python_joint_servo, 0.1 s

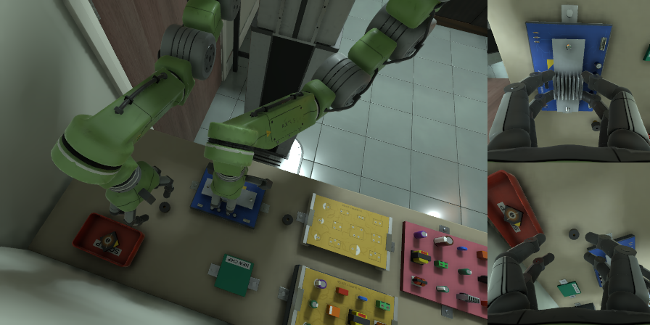R joints 0 -5 73 45 62 -150 -99, 529 -200 99, -1 0 -100, -94 34 1, 60, tips 19 -43 147, 18 33 147, -18 33 147, -18 -33 147. L joints -34 -13 73 48 51 -136 -96, 437 -40 47, 0 0 -100, 100 0 0, 38, tips 18 26 146, 18 -28 146, -18 -28 146, -18 26 146. Torso joints 746. Base. Camera 625 22 658, -41 -8 -91, -30 95 5
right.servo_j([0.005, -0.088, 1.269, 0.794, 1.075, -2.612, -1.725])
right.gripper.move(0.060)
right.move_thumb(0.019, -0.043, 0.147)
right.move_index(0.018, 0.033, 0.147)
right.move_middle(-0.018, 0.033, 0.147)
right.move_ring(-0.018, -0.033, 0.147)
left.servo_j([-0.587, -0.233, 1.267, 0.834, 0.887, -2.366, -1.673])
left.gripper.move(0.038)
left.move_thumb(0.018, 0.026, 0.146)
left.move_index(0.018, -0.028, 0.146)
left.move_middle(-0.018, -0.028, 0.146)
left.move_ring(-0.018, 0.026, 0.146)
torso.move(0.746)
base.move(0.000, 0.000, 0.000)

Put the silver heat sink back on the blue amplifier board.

right.servo_j([0.005, -0.078, 1.263, 0.788, 1.074, -2.610, -1.726])
right.gripper.move(0.046)
right.move_thumb(0.019, -0.033, 0.147)
right.move_index(0.018, 0.027, 0.147)
right.move_middle(-0.018, 0.027, 0.147)
right.move_ring(-0.018, -0.028, 0.147)
left.servo_j([-0.584, -0.229, 1.245, 0.835, 0.876, -2.348, -1.687])
left.gripper.move(0.023)
left.move_thumb(0.018, -0.001, 0.136)
left.move_index(0.018, 0.008, 0.132)
left.move_middle(-0.018, 0.008, 0.130)
left.move_ring(-0.018, -0.007, 0.133)
